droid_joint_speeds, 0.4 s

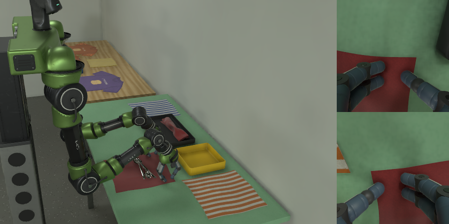R joints -16 0 110 -10 -72 -165, 513 -116 17, 0 0 -100, -100 -1 0, 22, tips 0 -21 145, 12 19 146, -12 19 147. L joints -17 0 111 -14 -73 -160, 506 114 17, 0 0 -100, 100 6 0, 22, tips 0 20 145, 12 -19 146, -12 -19 146. Torso joints 637. Base. Camera 18 -1424 1014, 31 85 -43, 94 -33 3

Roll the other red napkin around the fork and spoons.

[0.00, 0.01, -0.02, 0.00, 0.01, 0.00, 0.87, 0.000, 0.012, -0.004, 0.000, -0.010, -0.002, 0.000, -0.010, -0.003, 0.00, 0.00, -0.01, -0.01, 0.02, 0.01, 0.87, 0.000, -0.010, -0.004, 0.000, 0.009, -0.002, 0.000, 0.011, -0.001, -0.001, 0.000, 0.000, 0.000]
